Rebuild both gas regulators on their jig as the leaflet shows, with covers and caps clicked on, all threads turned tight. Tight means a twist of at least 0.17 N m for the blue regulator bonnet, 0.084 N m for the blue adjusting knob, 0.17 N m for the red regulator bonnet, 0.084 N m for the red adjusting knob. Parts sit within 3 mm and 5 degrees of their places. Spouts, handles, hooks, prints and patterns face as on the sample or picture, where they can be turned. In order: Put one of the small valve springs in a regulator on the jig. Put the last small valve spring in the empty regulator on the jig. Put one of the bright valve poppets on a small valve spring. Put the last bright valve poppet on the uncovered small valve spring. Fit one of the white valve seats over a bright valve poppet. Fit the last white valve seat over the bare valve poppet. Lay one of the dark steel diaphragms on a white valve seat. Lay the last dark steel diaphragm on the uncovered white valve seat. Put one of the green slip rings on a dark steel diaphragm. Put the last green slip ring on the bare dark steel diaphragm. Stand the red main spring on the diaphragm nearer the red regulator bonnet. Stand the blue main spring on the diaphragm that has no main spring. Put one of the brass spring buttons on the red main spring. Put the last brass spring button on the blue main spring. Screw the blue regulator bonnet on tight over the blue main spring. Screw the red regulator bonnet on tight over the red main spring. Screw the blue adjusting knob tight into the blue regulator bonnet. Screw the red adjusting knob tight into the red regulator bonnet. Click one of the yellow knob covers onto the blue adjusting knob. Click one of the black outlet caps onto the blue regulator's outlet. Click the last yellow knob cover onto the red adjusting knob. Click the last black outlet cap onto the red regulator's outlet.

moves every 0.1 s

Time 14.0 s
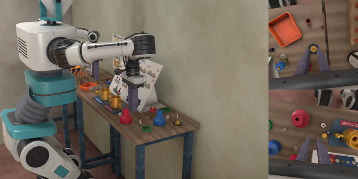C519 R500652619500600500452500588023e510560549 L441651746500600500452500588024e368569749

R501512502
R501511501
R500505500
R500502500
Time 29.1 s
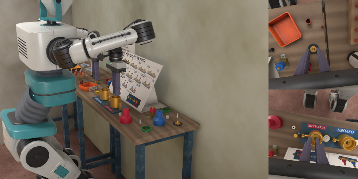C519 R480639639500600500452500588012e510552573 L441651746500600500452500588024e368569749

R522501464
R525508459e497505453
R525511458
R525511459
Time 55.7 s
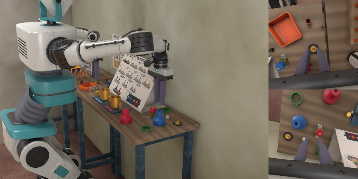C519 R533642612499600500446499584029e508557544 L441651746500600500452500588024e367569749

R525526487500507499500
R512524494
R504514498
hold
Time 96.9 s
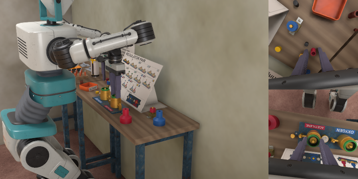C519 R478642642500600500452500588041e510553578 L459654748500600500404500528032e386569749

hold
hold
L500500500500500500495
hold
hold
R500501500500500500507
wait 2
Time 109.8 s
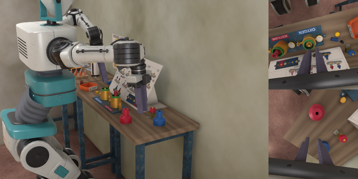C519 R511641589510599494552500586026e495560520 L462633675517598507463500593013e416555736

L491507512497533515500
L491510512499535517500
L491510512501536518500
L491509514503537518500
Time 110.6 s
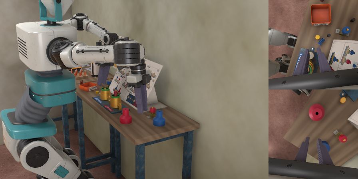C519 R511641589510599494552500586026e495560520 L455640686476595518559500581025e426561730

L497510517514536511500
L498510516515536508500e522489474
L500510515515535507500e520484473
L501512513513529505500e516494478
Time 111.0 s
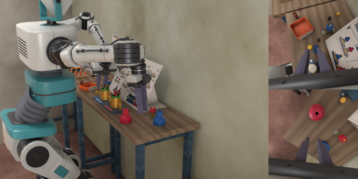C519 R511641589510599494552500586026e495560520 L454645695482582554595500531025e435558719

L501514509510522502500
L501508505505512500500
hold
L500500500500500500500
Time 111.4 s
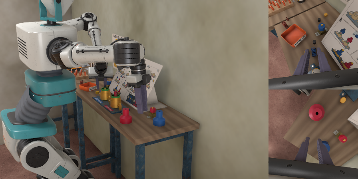C519 R511641589510599494552500586026e495560520 L454649697493577564599500511025e438559716

hold
L500501500
L500503500
L501505501500499500500
L501507501
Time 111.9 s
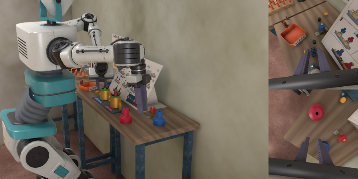C519 R511641589510599494552500586026e495560520 L455650698493577564599500512025e439560715

L500509500
L500510500
L500509500
L500507500
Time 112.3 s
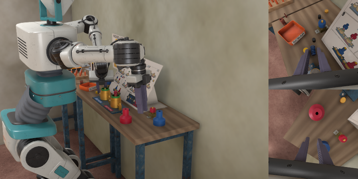C519 R511641589510599494552500586026e495560520 L454654698492577564599500512025e439562715

L500504500
L500502500
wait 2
L500500500500500500487
hold
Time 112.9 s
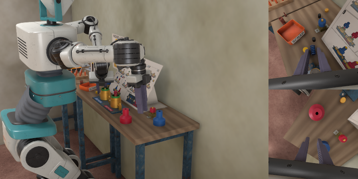C519 R511641589510599494552500586026e495560520 L454655698493577564599500512025e440563715

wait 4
L500500500500500500495
hold
hold
L500489500
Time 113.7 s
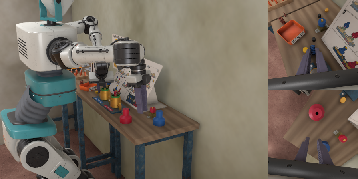C519 R511641589510599494552500586026e495560520 L454655698493577564599500512016e440563715

L500479499498500500500
L500480498492499500500
L500486497486499499500
L501490495483499498500
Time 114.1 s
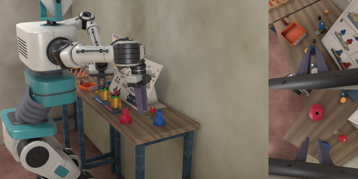C519 R511641589510599494552500586026e495560520 L455648697493584554599501512016e433557722

L501492494483498498500
L501492493483498498500
L502492493483499497500
L501492493483499497500
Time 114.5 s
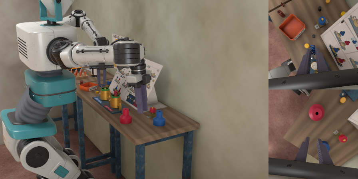C519 R511641589510599494552500586026e495560520 L455644694495594533599500514016e420556734

L501492492483498498500e471501519
L502492491483498498500
L503492491483499497500
L503493490483499497500
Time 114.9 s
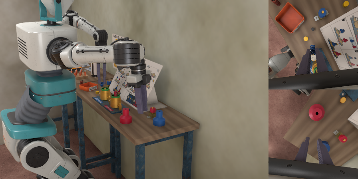C519 R511641589510599494552500586026e495560520 L456640690499600504599500517016e407558742

L503493489483498497500
L503492489483498497500
L503492488483499497500
L504493487483499497500
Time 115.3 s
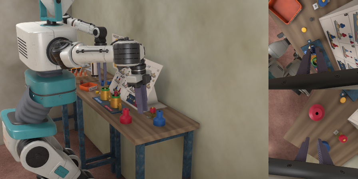C519 R511641589510599494552500586026e495560520 L457637685504598478598500519016e397563746

L504494487483498496500
L504494488483498496500
L504494487483499496500e483512504
L504494487482499496500e483512503
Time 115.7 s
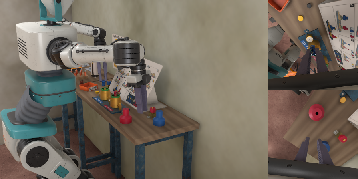C519 R511641589510599494552500586026e495560520 L459634679510588454598500521016e388569749

L504494487482499496500e485513502
L504495487483498496500
L504497487484498496500
L504502488486499497500
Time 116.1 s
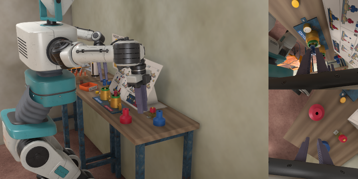C519 R511641589510599494552500586026e495560520 L461632673516572433597500523016e382575749

L504506491489499498500
L502505494493499499500
hold
hold
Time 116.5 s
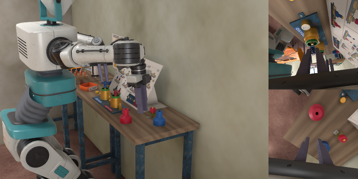C519 R511641589510599494552500586026e495560520 L462634671518564425597501525016e381579749

hold
L500502500
L500504499501501499500
L500508499
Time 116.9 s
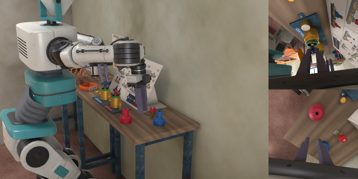C519 R511641589510599494552500586026e495560520 L462634671518564426597500524016e381580749

L499510500500500500500
L499510501
L499511501
hold
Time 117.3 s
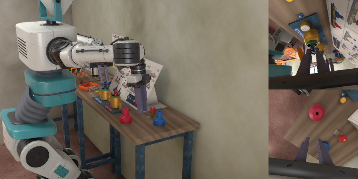C519 R510641589510599494552500586026e495560520 L462635670519563424597499524016e381581749

hold
L499508502
L498504502
L498501502
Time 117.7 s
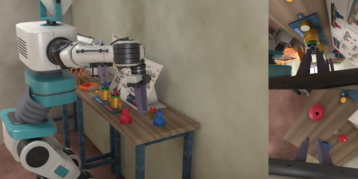C519 R510642589510599494552500586026e495560520 L462635670519563425597499524016e381581749

L499498501
hold
hold
hold
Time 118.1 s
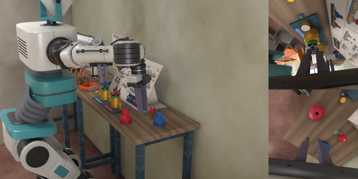C519 R511641589510599494552500586026e495560520 L462635670518565426597500524016e381580749

L501500498504500501500
L501501495509500502500e512488500
L501502496508500502500e511488500
L500503499504500501500
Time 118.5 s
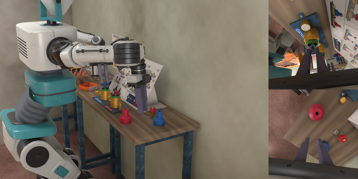C519 R511641589510599494552500586026e495560520 L462635669517571432597500524016e385577749

L500503501
hold
L499502502
L499503502
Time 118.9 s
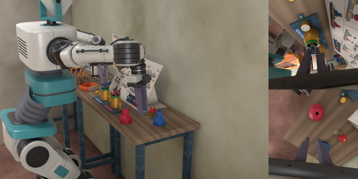C519 R511641589510599494552500586026e495560520 L462635669517572433597499524016e385576749

L499503502
hold
L499504501497500500500
L499505502495500499500
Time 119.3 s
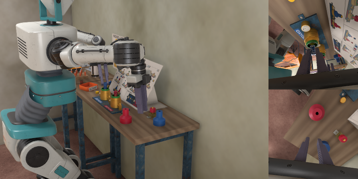C519 R511641589510599494552500586026e495560520 L462635670517570431597500524016e384577749

hold
L500505501
L500505501501500501500
hold
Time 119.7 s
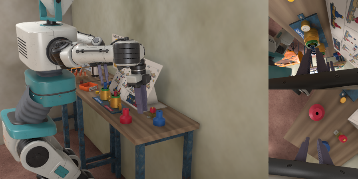C519 R510641589510599494552500586026e495560520 L462635670518568429597500524016e383578749

hold
L500503501
L500500501
L500498501501497500500
L500496500500494500500
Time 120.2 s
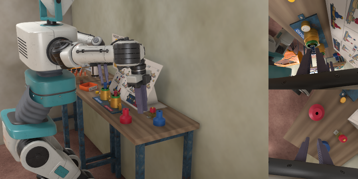C519 R511642589510599494552500586026e495560520 L462635670519568430597500526016e382578749

L499497500500490500500
L500500501500486500500
L500500501500483500500
L500500500500483500500
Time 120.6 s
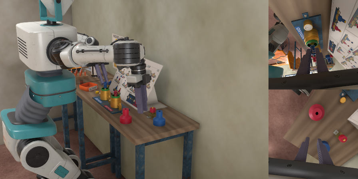C519 R511641589510599494552500586026e495560520 L462635670533569435589500545016e375576750

L500500500500483500500
L500500500499483500500
L500500500499483500500e489493500
L500500500500483500500
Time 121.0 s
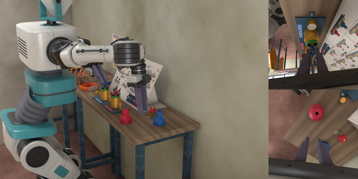C519 R511641589510599494552500586026e495560520 L462635670549568445575500566016e369574750

L500499500500486500500
L500500500500490500500
L500500500500495500500
L500500500
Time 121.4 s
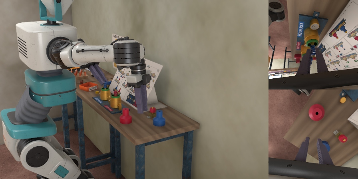C519 R511641589510599494552500586026e495560520 L462634670557568454564499577016e368575749

hold
hold
L500500501498499499500
L499501502497499497500
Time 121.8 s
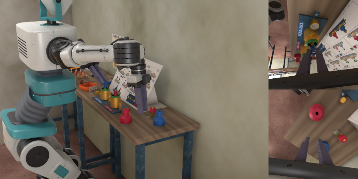C519 R511641589510599494552500586026e495560520 L462634670557567453563500578016e367575749

L499501502496500495500
L499501501496500495500
hold
hold
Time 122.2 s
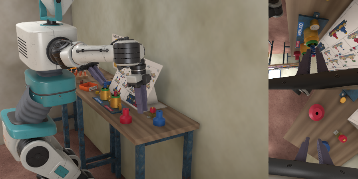C519 R511641589510599494552500586026e495560520 L462635671561561450563500578016e362576749

hold
L500501500
L500502500
L500502500
L500502500
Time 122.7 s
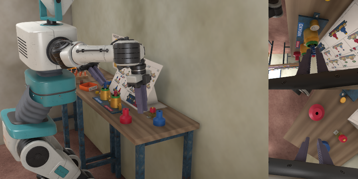C519 R511641589510599494552500586026e495560520 L462635671561562450563500578016e362576749

L500503500
hold
L500501500
hold
